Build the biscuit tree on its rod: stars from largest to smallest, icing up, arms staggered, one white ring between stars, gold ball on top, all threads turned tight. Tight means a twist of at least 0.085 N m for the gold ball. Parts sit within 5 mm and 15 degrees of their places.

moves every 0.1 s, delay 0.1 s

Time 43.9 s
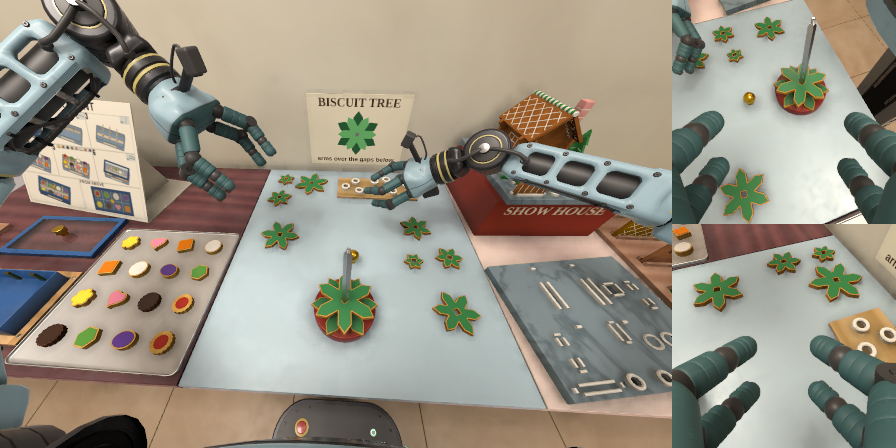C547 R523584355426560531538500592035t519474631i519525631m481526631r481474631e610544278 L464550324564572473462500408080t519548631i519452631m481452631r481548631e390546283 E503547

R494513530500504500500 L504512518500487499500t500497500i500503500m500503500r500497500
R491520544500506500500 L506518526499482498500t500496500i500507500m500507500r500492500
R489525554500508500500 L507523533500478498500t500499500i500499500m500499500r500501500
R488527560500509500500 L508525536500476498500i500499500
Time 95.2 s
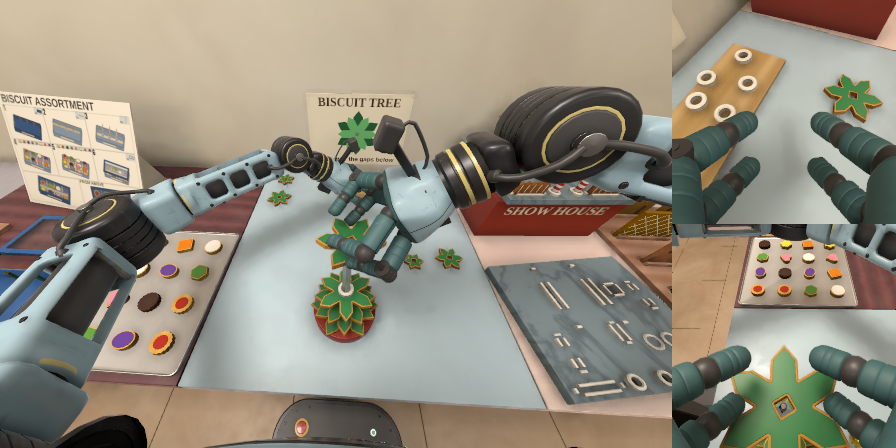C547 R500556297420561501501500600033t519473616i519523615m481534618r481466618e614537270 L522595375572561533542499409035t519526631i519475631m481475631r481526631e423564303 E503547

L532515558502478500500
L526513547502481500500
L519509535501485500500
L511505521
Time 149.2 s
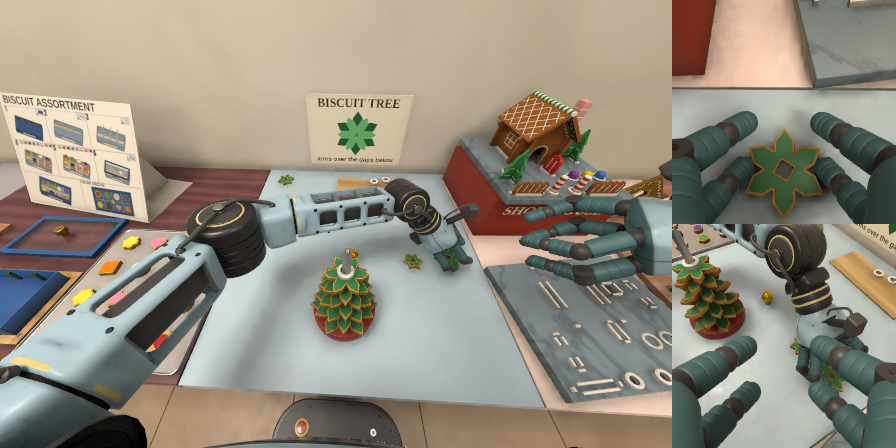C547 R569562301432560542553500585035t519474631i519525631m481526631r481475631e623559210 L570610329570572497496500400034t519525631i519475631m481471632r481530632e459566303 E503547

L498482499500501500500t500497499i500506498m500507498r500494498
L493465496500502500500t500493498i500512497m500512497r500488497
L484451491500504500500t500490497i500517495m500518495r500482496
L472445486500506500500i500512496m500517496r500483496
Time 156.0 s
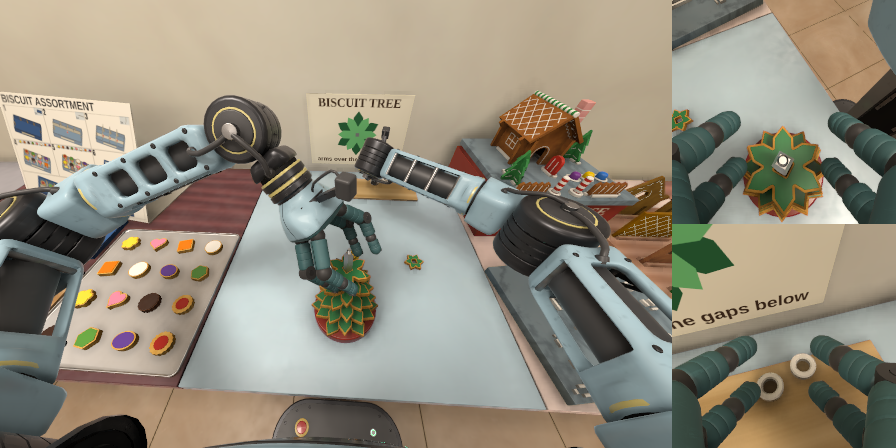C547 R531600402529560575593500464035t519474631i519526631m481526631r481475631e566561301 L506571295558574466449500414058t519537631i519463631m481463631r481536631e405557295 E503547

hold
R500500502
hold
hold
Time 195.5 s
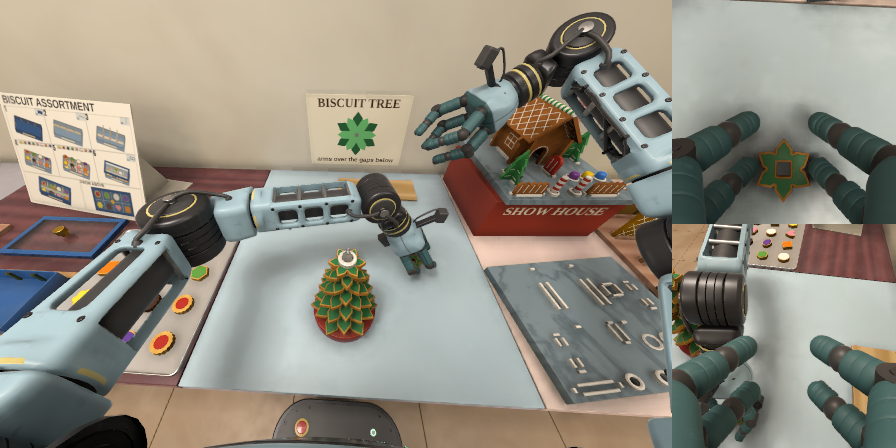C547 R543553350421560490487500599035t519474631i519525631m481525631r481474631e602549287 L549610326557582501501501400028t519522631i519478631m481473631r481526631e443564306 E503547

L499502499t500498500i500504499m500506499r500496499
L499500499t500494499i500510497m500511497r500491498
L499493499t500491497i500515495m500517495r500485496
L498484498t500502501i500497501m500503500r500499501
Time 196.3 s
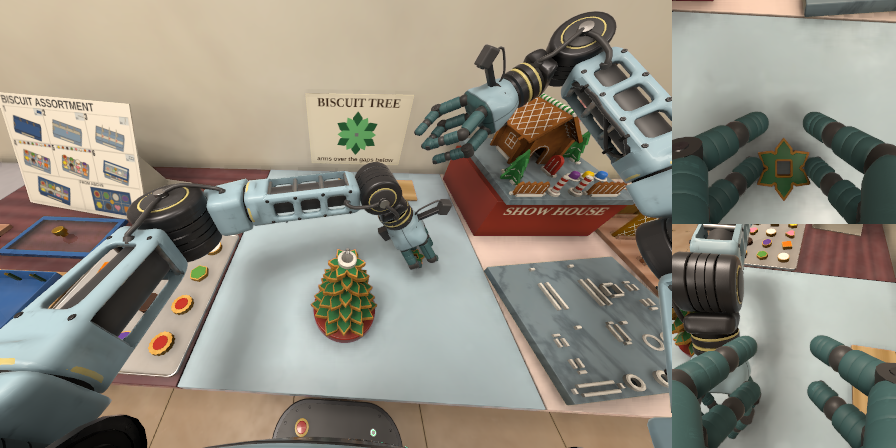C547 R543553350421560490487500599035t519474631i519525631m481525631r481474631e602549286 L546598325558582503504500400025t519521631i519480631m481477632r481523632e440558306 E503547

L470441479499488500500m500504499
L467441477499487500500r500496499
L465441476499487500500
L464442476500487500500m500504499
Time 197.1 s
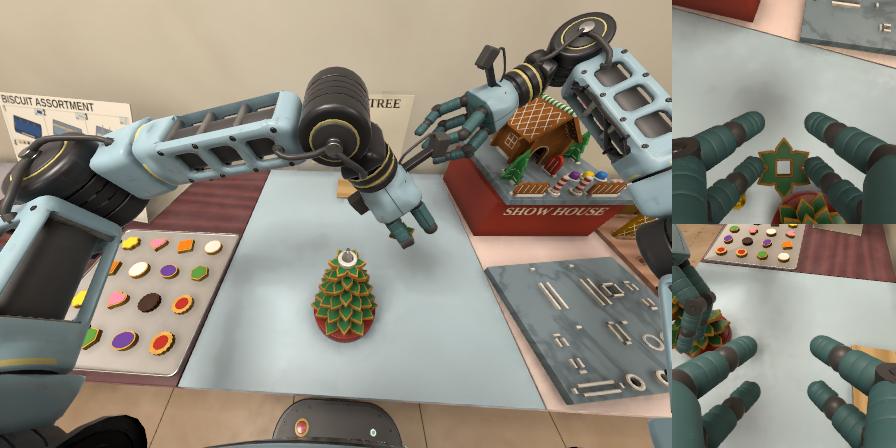C547 R543553350421560490487500599035t519474631i519525631m481525631r481474631e602549286 L526562311555582518531500405026t519521631i519479631m481477632r481523632e422539302 E503547

L451469467499485500500r500494498
L449483466500486500500m500506498
L456494471500488501500
L467501478500491501500
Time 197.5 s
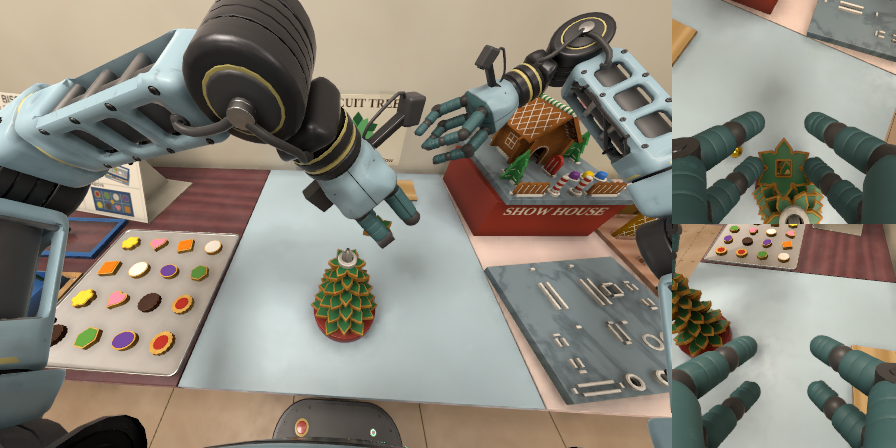C547 R543553350421560490487500599035t519474631i519525631m481525631r481474631e602549287 L512555302552581526545500411026t519521631i519479631m481477631r481523631e411534296 E503547

L480503486m500506498r500494498
Lm500507498r500493498
hold
hold
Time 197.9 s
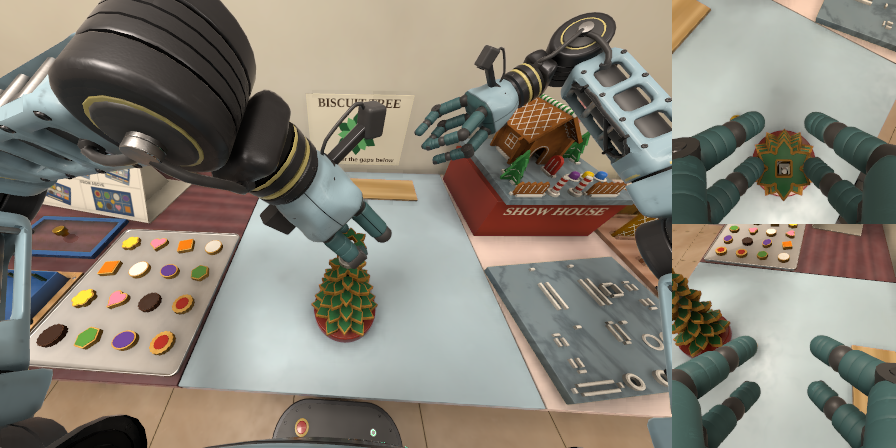C547 R543553350421560490487500599035t519474631i519525631m481525631r481474631e602549287 L507555299550582528549500413026t519521631i519479631m481478631r481522631e407534294 E503547

hold
R495505496500499500500t500498500i500503500m500503500r500498500 L498502498
R489512492500498500500 L497506498500501499500m500508498r500492498
R480524486500495500500t500498500r500498500 L497510498
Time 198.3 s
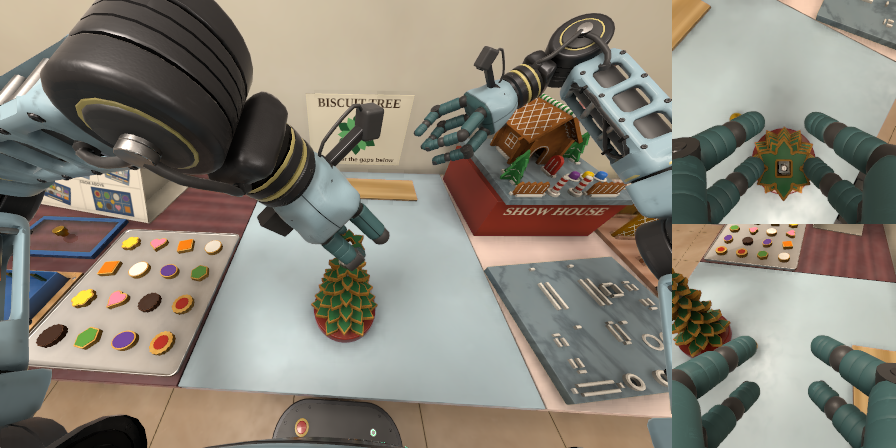C547 R541555349421560489486500599038t519473631i519527631m481527631r481473631e602550286 L506556299551582528549500413026t519521631i519479631m481478631r481522631e407535294 E503547

R471534481500493500500 L498512498
R464543476500492500500 L499513498e496504499
R461547474500491500500 L499512499
R459549472500491500500 L499511499m500509498r500491498
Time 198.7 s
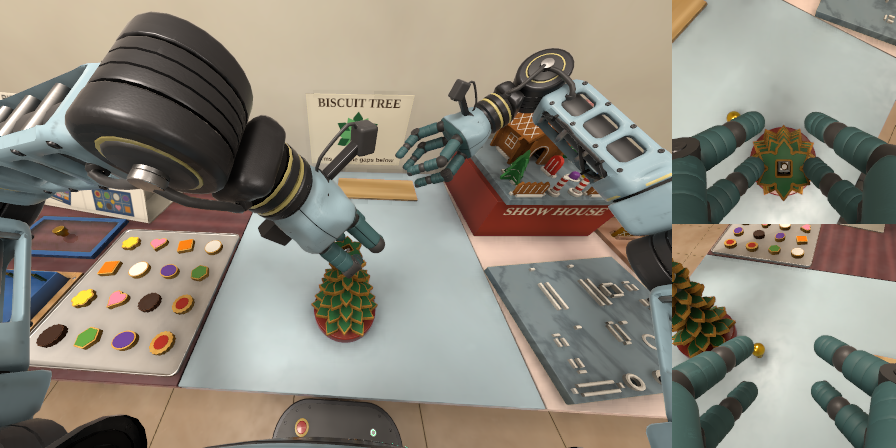C547 R533566343422560483479500598040t519472631i519528631m481528631r481472631e604556285 L506560298551581528548500412026t519521631i519479631m481478631r481522631e405536293 E503547

R458550472500491500500 L499508499t500506500i500493500m500502499r500498499
R458551472500491500500 L499506499t500511500i500488500m500495499r500504499
R458551472500490500500 Lm500493499r500506499
R459550472500490500500e490519505 Lm500492500r500507500
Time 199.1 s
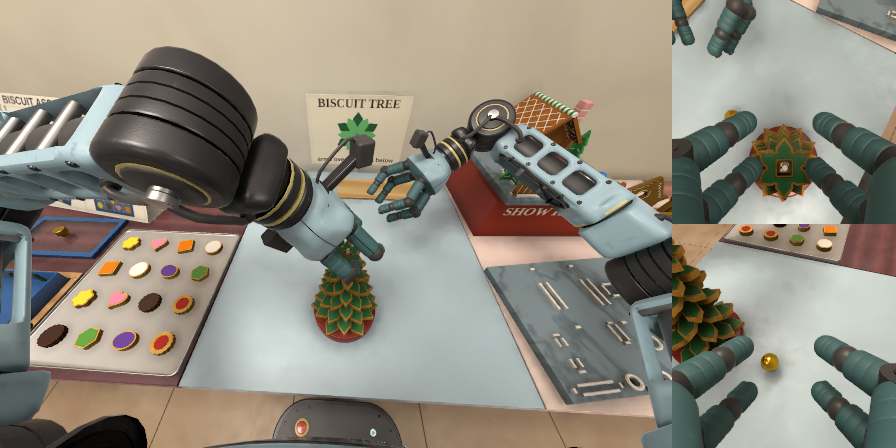C547 R520582335424560476469500595040t519472631i519528631m481528631r481472631e603564285 L506563298551581528548500412044t519530631i519470631m481474630r481526630e405537293 E503547

R461547473500491500500e489518505 Lm500493500r500507500
R468538478500493500500 Lr500505501
R476528483500495500500
R486517489
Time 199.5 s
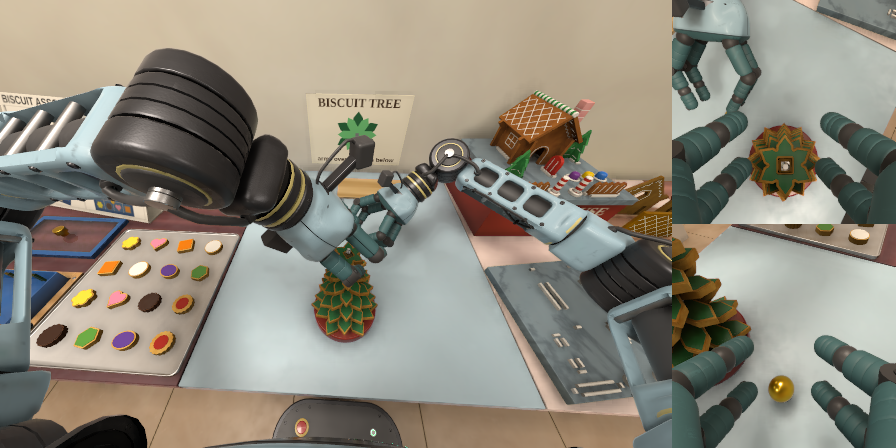C547 R509596327427560469461500592040t519472631i519528631m481528631r481472631e600569287 L506562298551581528548500412048t519532631i519468631m481468630r481532631e405537293 E503547

Lm500499501
hold
hold
hold
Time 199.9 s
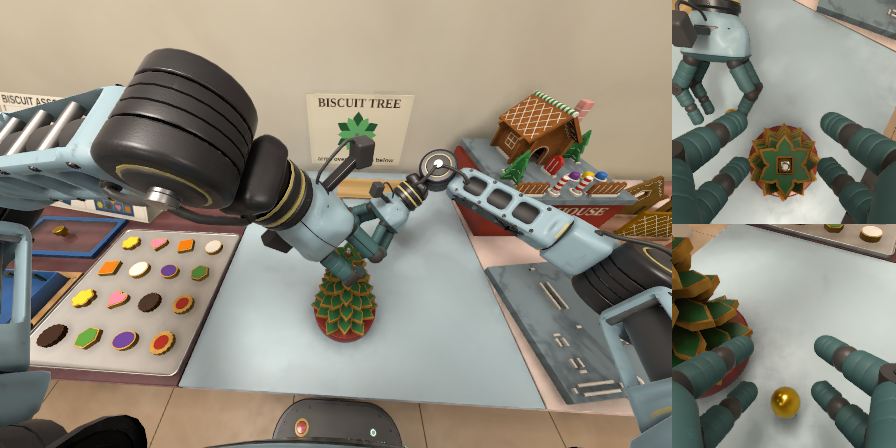C547 R508597326427560468460500592040t519472631i519528631m481528631r481472631e599570287 L506562298551581528548500412048t519532631i519468631m481467631r481533631e405537293 E503547

hold
hold
hold
L501500499
R501500499
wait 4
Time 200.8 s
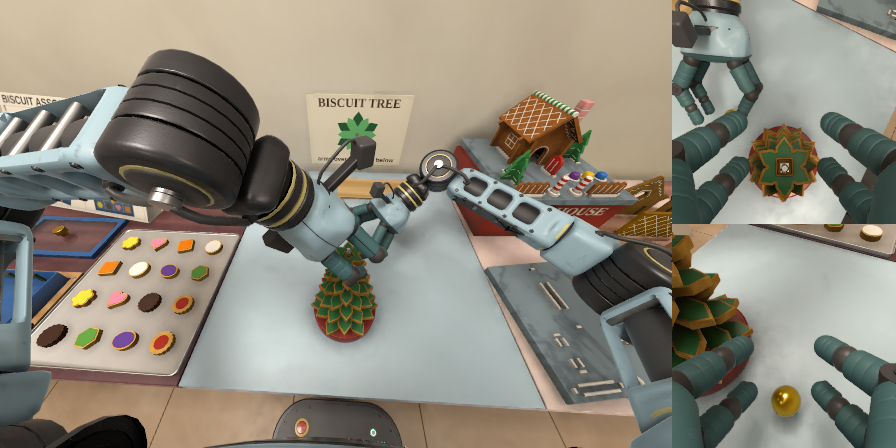C547 R508597326427560468460500592040t519472631i519528631m481528631r481472631e599570287 L506563298551581528548500412048t519532631i519468631m481467631r481533631e405537293 E503547

R499507499 L500492498
R498515500 L499483499501500500500
R498522500 L495467501
R498523500 L489456506501501499500
R498519499 L474461516501503498500
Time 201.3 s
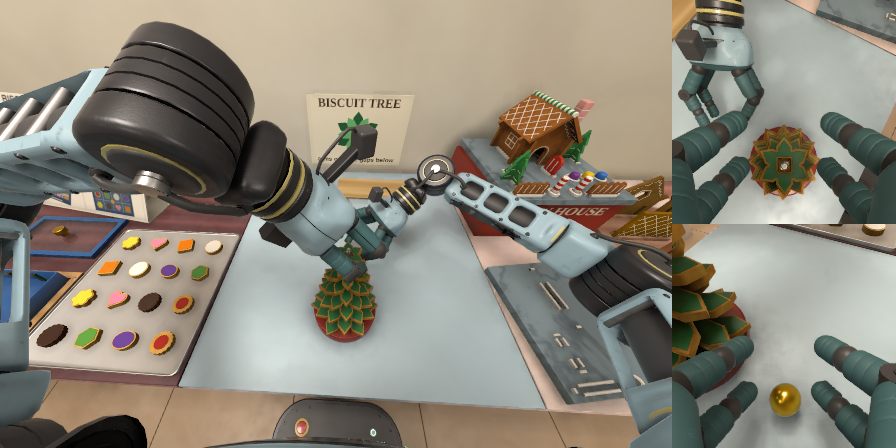C547 R508602326427560468460500592040t519472631i519528631m481528631r481472631e598572286 L506557299551581528548500412049t519532631i519468631m481467631r481533631e405535293 E503547

R499513498t500505500i500494500m500494500r500505500 L459474525502506496500
R499508499i500490500m500490500 L447488533502507495500
R499505499500500500500t500505500i500495500m500495500r500505500 L441497537503508495500e452532464
Rt500506500i500495500m500495500r500505500 L440502538503508495500e457529461
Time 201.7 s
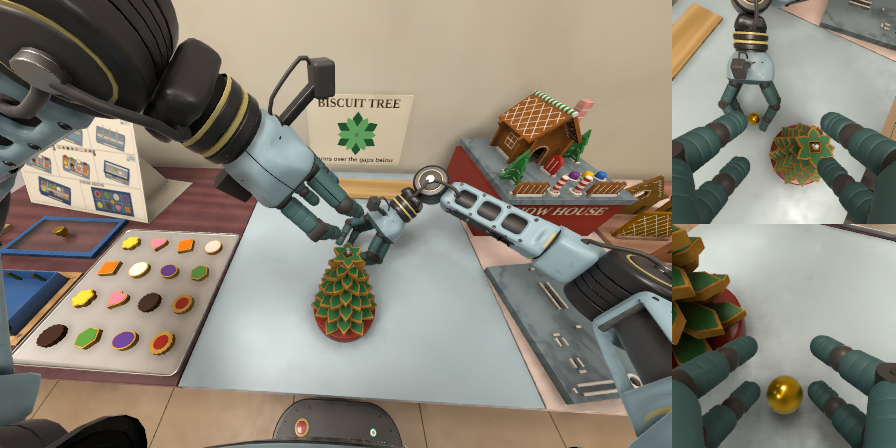C547 R507606326427560468460500592028t519477631i519521631m481521631r481477631e598574286 L491548308557578526542499409049t519532631i519467631m481467631r481533631e393541285 E503547

Ri500497500m500497500r500505500 L440505538503508495500e463525460
Rt500503499i500495499m500494499r500505499 L441505538503507495500
Rt500505498i500490497m500489497r500510497 L444505536502507495500
R500498499t500507497i500486495m500484495r500515495 L454504530502506496500
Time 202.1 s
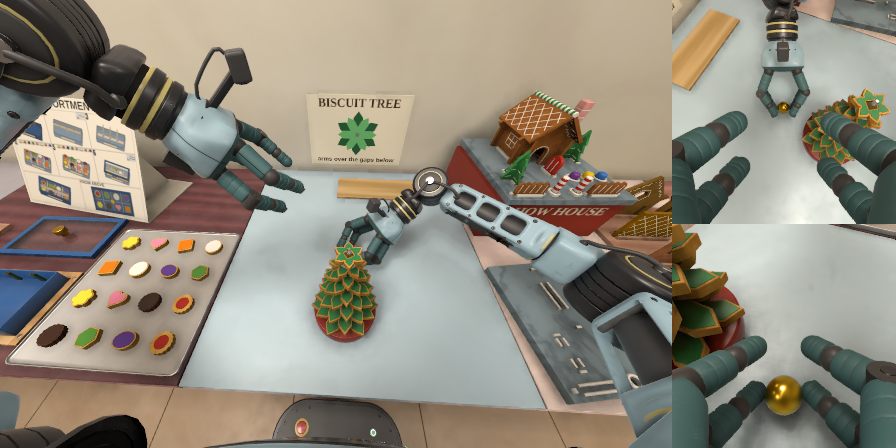C547 R507607326427560468460500592020t519482631i519518630m481520631r481479631e598574286 L475549318563574523535500406049t519532631i519467631m481467631r481533631e383549273 E503547

R500497499i500490496m500486495r500514495 L466503522
R501494499t500497502i500507503m500499500r500502500 L480502513501502499500
R501493499r500503500
R501494499m500499500
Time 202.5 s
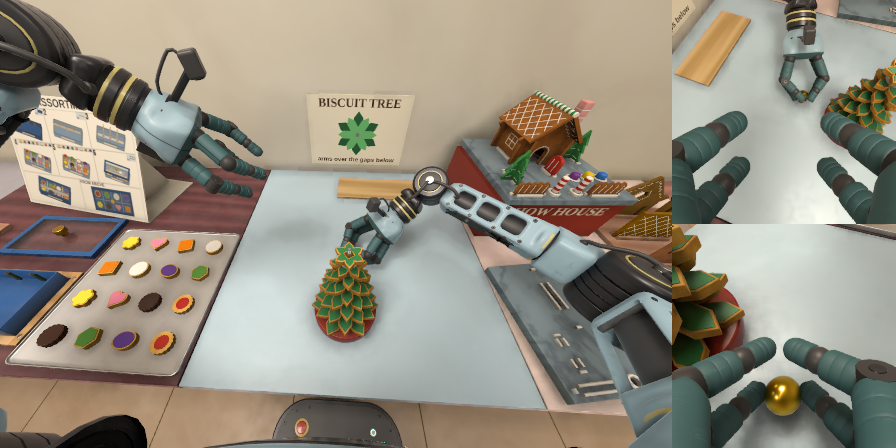C547 R507606326427560468460500592010t519485630i519512629m481520631r481479631e599573286 L465550325566572521531500405049t519532631i519467631m481467631r481533631e381551269 E503547

Ri500504501r500504499
Rm500497499r500505499
Rr500505499 L500499499
Rm500496499r500505499
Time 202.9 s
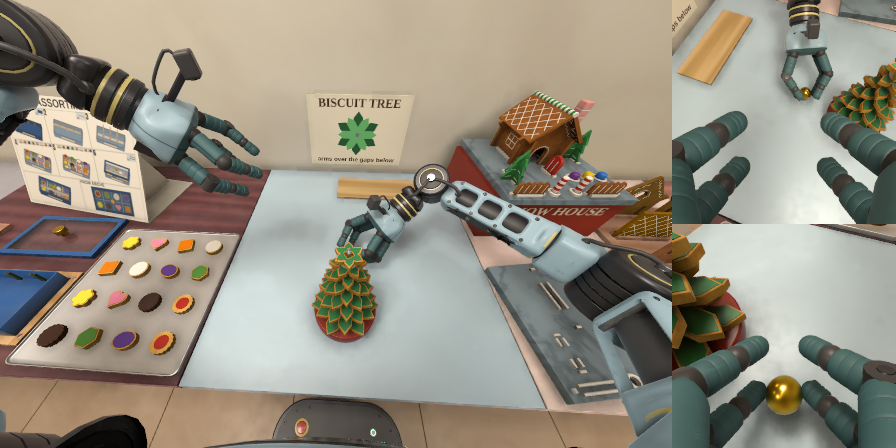C547 R507605326427560468460500592019t519482631i519518631m481521632r481480632e599573286 L464551326566572521531500405049t519532631i519467631m481467631r481533631e381551269 E503547

Rr500505499
Rm500495499r500506499
hold
Rm500494498r500506498
hold
Rm500493498r500506498 L502500499
Rm500493498
Rr500507498
Rm500492498
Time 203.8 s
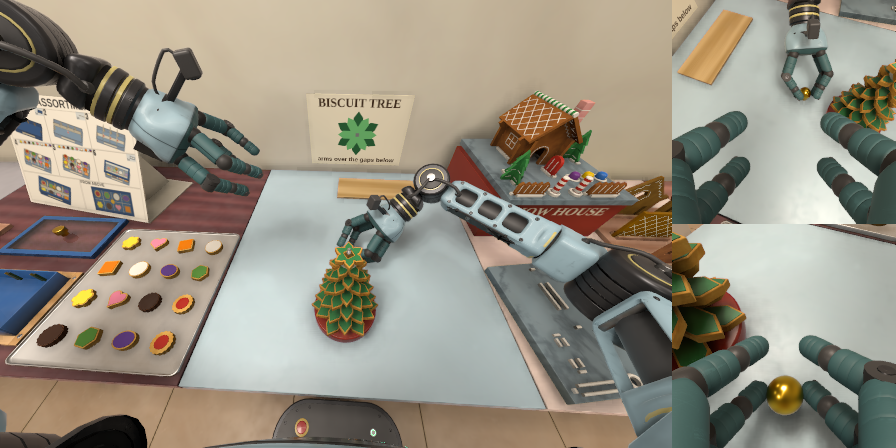C547 R507605326427560468460500592019t519482631i519518631m481520632r481481632e599573286 L464551326566572521531500405049t519532631i519467631m481467631r481533631e381551269 E503547

L500499498
Rm500491498
R500495499m500491497
R500488499r500508497
R500474496500499500500m500491497
R499458491500498500500m500491497
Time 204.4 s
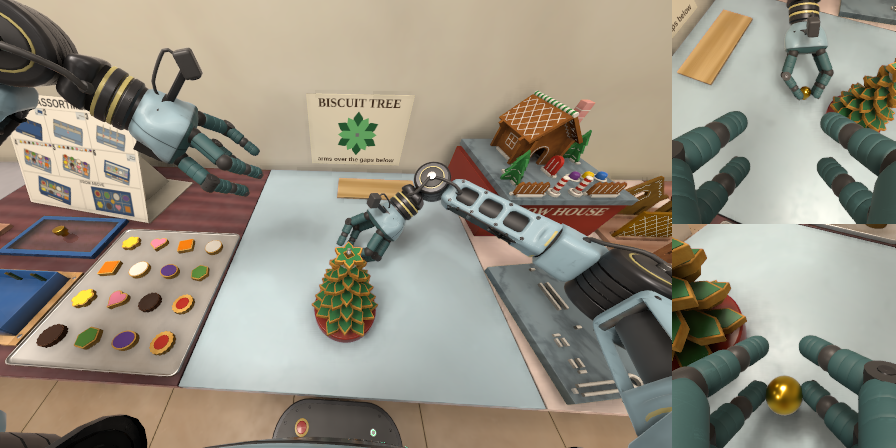C547 R507600326427560468460500591019t519482631i519518631m481519631r481480631e599572286 L464550325566572521531500405049t519532631i519467631m481467631r481533631e381551269 E503547

R499444486500497500500r500509497
R498436482500496500500m500490497e503475504
R498432480500496500500e503471504
R497430478500495501500r500510497
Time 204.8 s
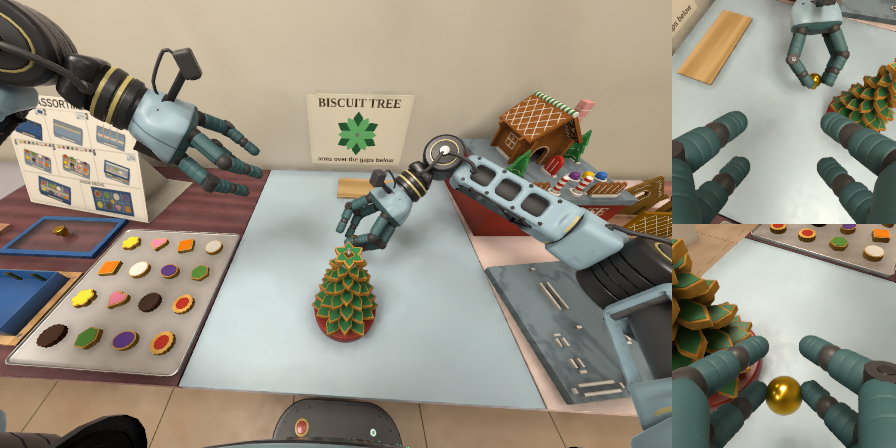C547 R507581321428560465456500590019t519482631i519518631m481519631r481480631e600565288 L464550325566572521531500405049t519532631i519467631m481467631r481533631e381551269 E503547

R497430477500495501500
R497430477500495501500
R496433474500495500500m500489497
R493437468500495500500r500511497
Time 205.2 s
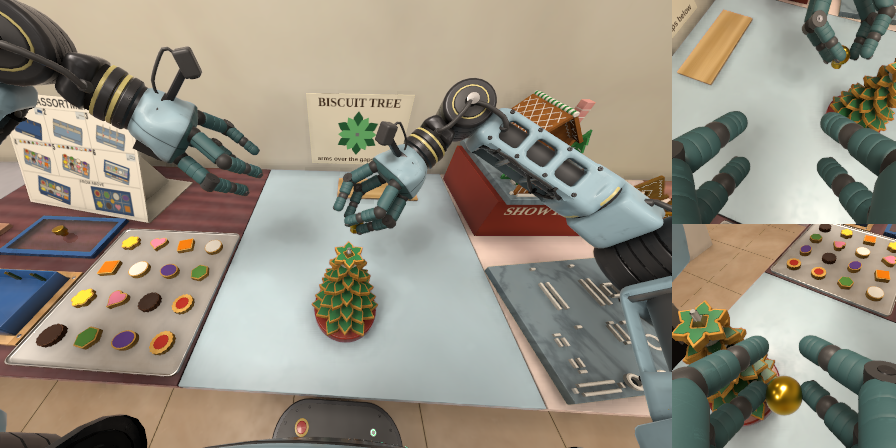C547 R506562315430560462453500588019t519482631i519518631m481519631r481480631e599556289 L464550325566572521531500405049t519532631i519467631m481467631r481533631e381551269 E503547

R489449458500494500500
R485466448500494500500m500489496r500511496e499483500
R484483448r500512496
R486495456499496501500
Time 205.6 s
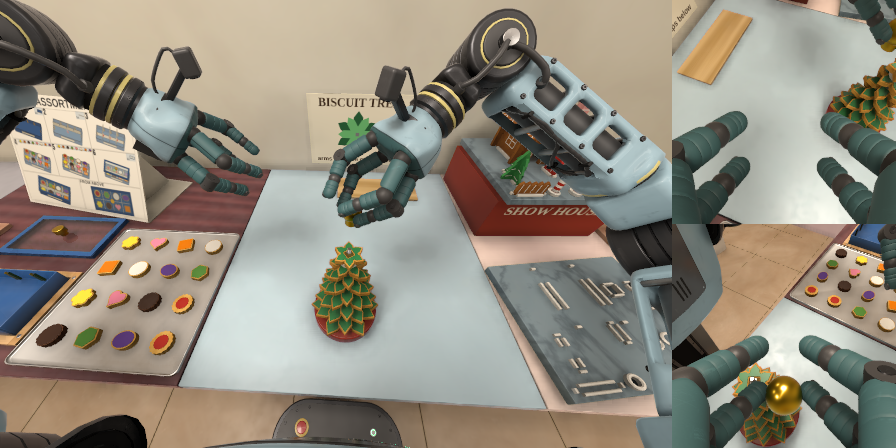C547 R502549301432561459448499585019t519482631i519518631m481519631r481481631e598550290 L464550325566572521531500405049t519532631i519467631m481467631r481533631e381551269 E503547

R491501469
Rm500488496r500512496
hold
R500501497500500500500r500513496
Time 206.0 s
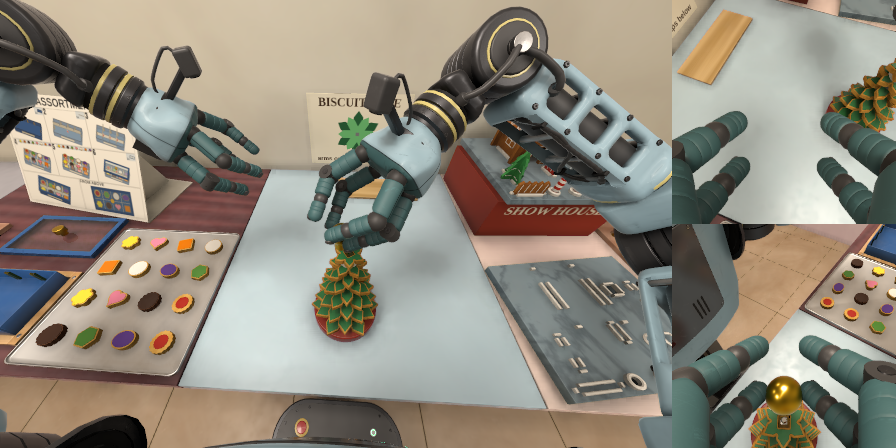C547 R499549294433560457446500584019t519482631i519518631m481519631r481481631e599550289 L464550326566572521531500405049t519532631i519467631m481467631r481533631e381551269 E503547

R500500498
hold
Rm500487496
R502502500
R506505503r500514496
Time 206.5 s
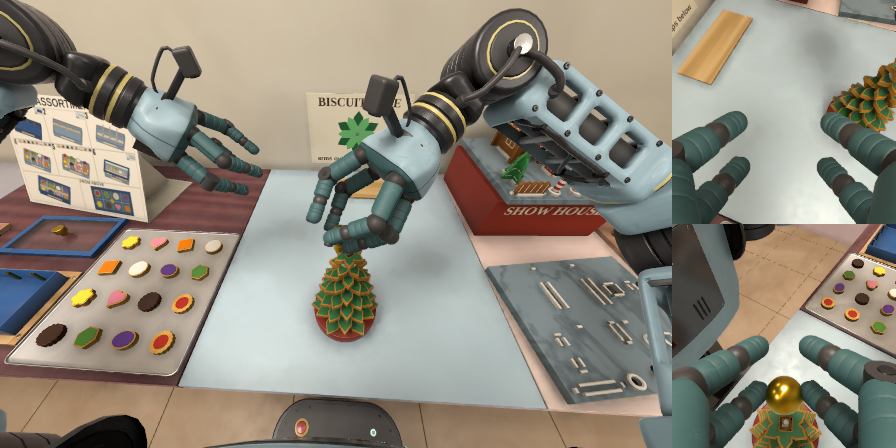C547 R499549294433560457446500584019t519482631i519518631m481519631r481481631e599550289 L464550326566572521531500405049t519532631i519467631m481467631r481533631e381551269 E503547

R509508504
R510508505r500514495
R508507504m500486495
R505506502
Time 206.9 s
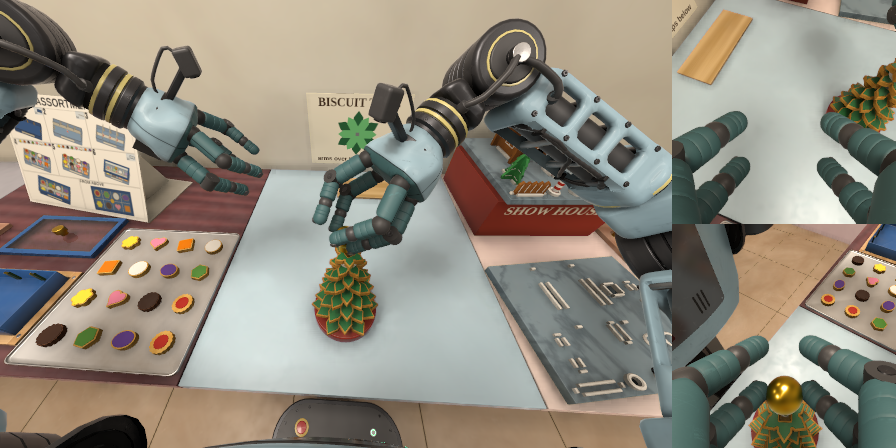C547 R502552295433560457446500584019t519482631i519518631m481519631r481481631e600552288 L464550326566572521531500405049t519532631i519467631m481467631r481533631e381551269 E503547

R502506500r500514495
R501505499
R501504499
R501503499m500485495
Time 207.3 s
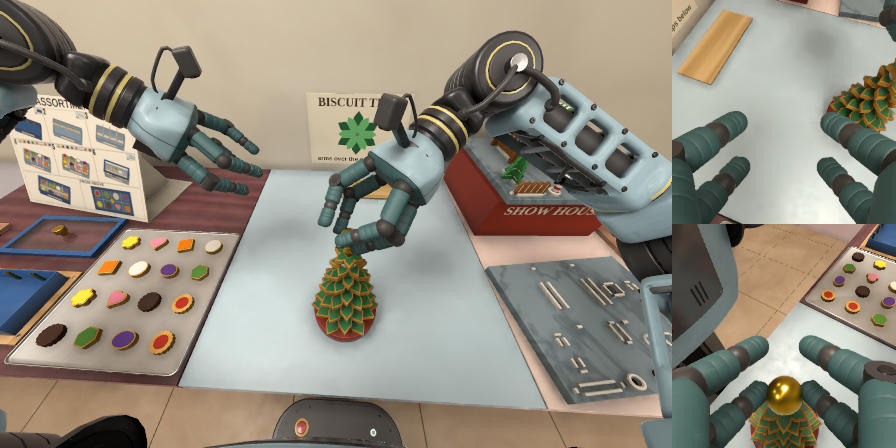C547 R502553296433560457446500584019t519482631i519518631m481519631r481481631e601553288 L464550326566572521531500405049t519532631i519467631m481467631r481533631e381551269 E503547

R500502499
Rr500515494
Rm500485494
hold
hold
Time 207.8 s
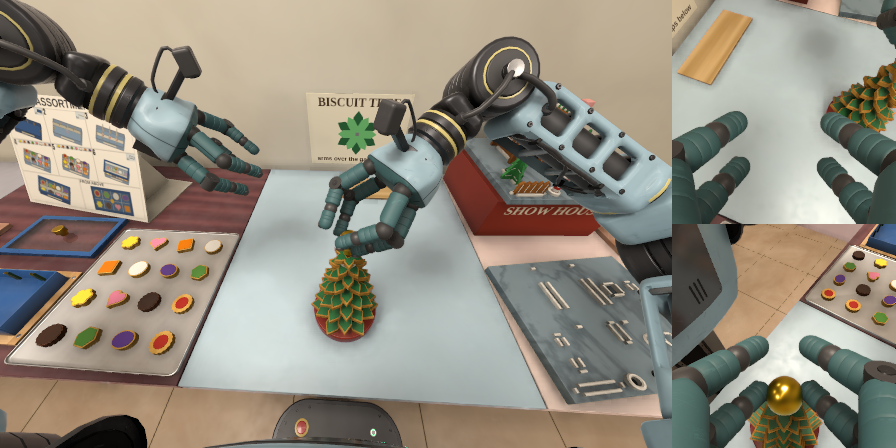C547 R502554296433560457446500584019t519482631i519518631m481519631r481481631e601553288 L464550326566572521531500405049t519532631i519467631m481467631r481533631e381551269 E503547

R500501499m500484494
R500502499
hold
Rr500516494
R500502499
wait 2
Rt500490500i500510500m500494496r500506496
Rm500496497r500504496
R500501499501499497500m500497497r500503497
R501500499503498494500m500499498r500502498
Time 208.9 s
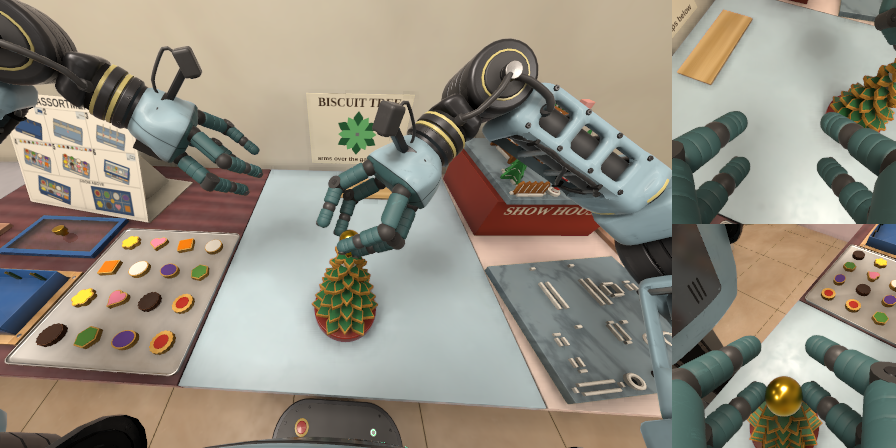C547 R502555296433560457446500584036t519474631i519526631m481520630r481480630e601554288 L464550326566572521531500405049t519532631i519467631m481467631r481533631e381551269 E503547

R501500499507496489500m500500499r500501499
R501501499510495485500m500501500r500500499
R501501500513493482500m500503500r500498500
R500501500514493480500m500504501r500497501
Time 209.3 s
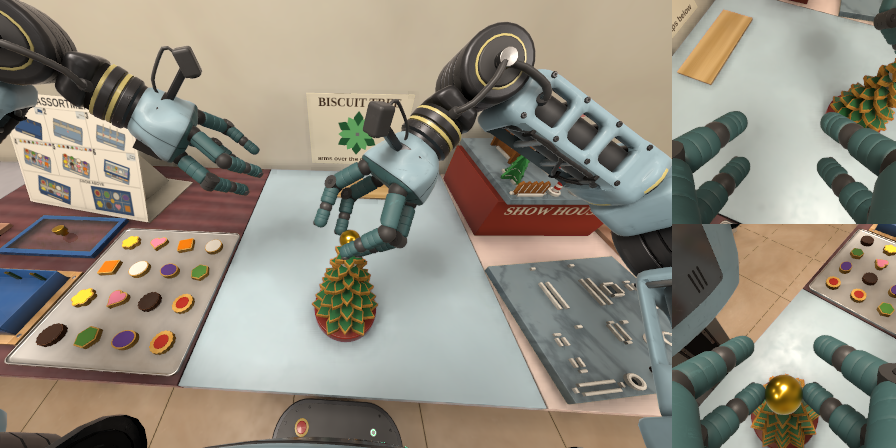C547 R502555296442570459443500582039t519472631i519528631m481521629r481478629e597548291 L464550326566572521531500405049t519532631i519467631m481467631r481533631e381551269 E503547

R500501499515492480500m500505502r500497501
R500501498516493480500m500505502r500495502e476468507
R501501498517492480500
R501502499517493480500t500506500i500495500m500496501r500503501
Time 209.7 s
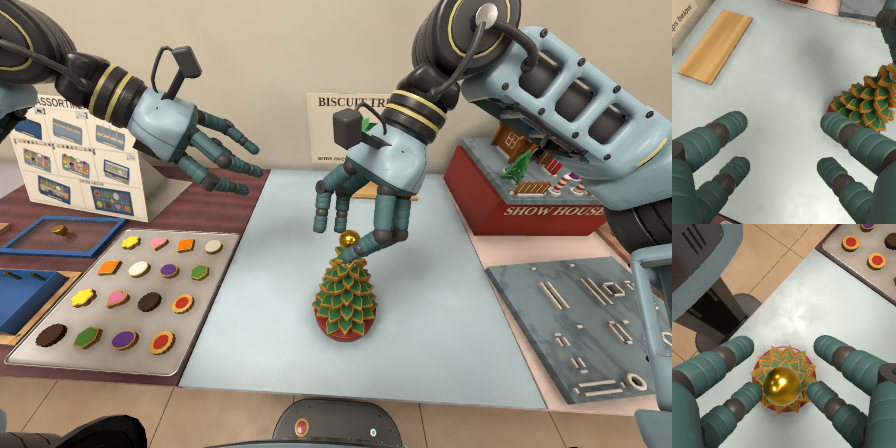C547 R503556296462587468436500577039t519472631i519528631m481526631r481474630e589539293 L464550326566572521531500405049t519532631i519467631m481467631r481533631e381551269 E503547

R502502499517492481500m500495500
R502503499518493481500t500506500i500495500m500495500
R502503499518492482500t500505500i500495500m500494500r500505500
R502503499518493483500i500495500r500504500
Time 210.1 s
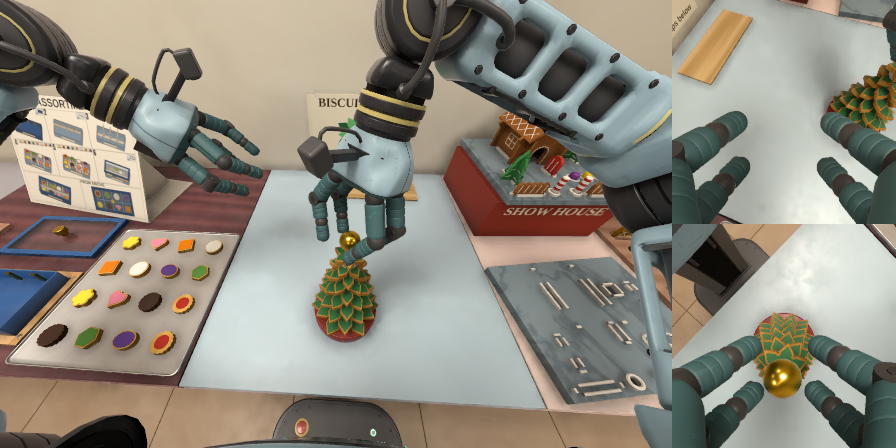C547 R503558296485598485429500571026t519480631i519522631m481521631r481479631e582531294 L464550326566572521531500405049t519532631i519467631m481467631r481533631e381551269 E503547

R502502499515494486500t500502499i500497499m500497499e484478496 L501499499
R502502499511496489500t500506498i500492498m500492498r500508498
R502501499507497494500t500501500i500498500m500499500r500501500
hold
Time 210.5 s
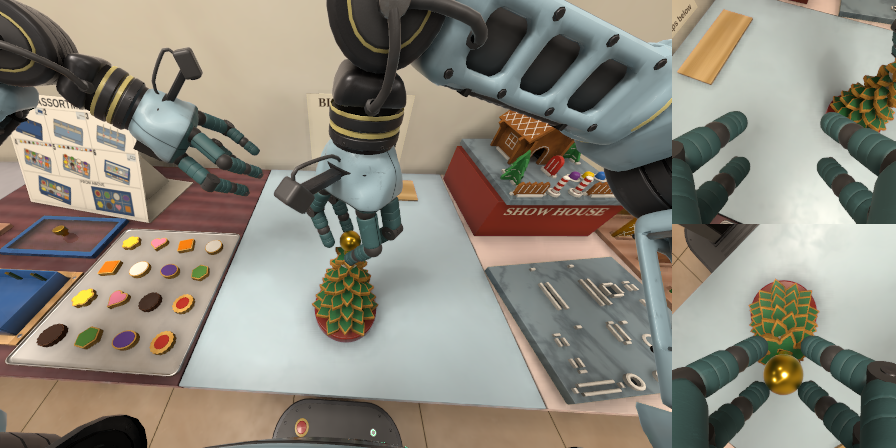C547 R504559297499600498425500567016t519484630i519516630m481515630r481484630e578526293 L464550326566572521531500405049t519532631i519467631m481467631r481533631e381551269 E503547

Ri500502501m500503501
hold
Rt500499500
hold
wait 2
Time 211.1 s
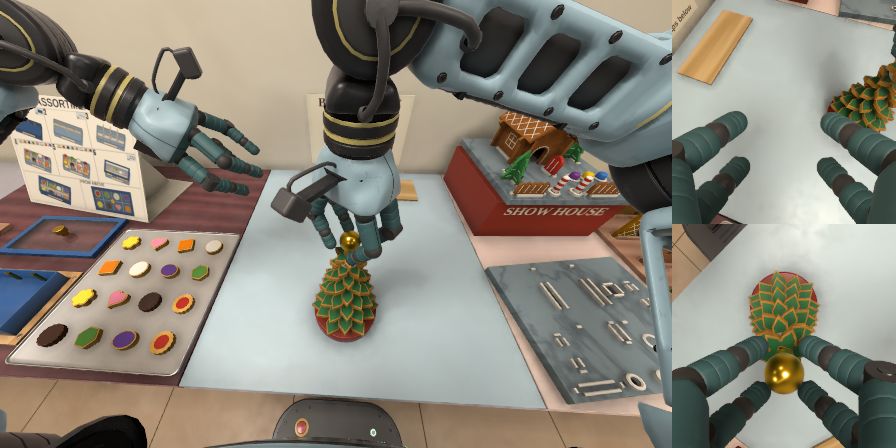C547 R504559297500600500425500566020t519482631i519518631m481518631r481482631e578525293 L464550326566572521531500405049t519532631i519467631m481467631r481533631e381551269 E503547

hold
R502500498
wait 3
R501500499500502500500t500505500i500495500m500495500r500504500
R501500499500504500500
Rt500505500m500495500r500504500e500496498
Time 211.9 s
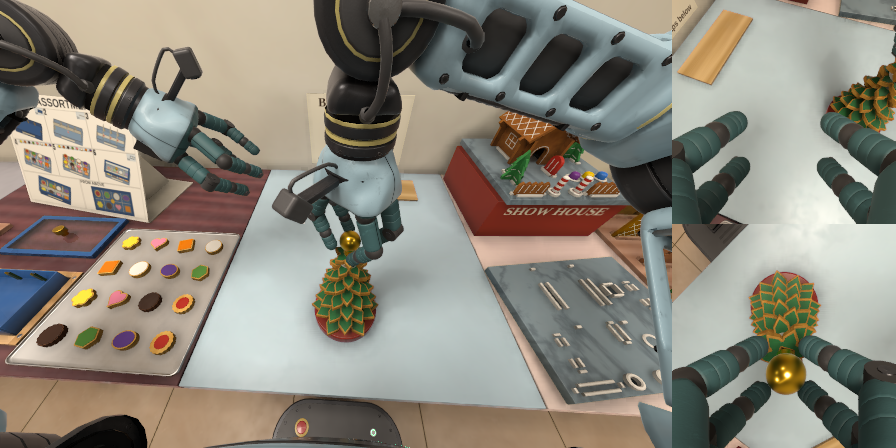C547 R504559297500600500426500567013t519485631i519515631m481515631r481485631e578525293 L464550326566572521531500405049t519532631i519467631m481467631r481533631e381551269 E503547

R501499499500506500500t500505500i500495500m500495500r500504500
R501499499500524500500t500505500i500495500m500495500r500504500
R501499499500545500500t500505500i500495500m500495500r500504500
R501500499500562500500t500505500i500495500m500495500r500504500e503483490
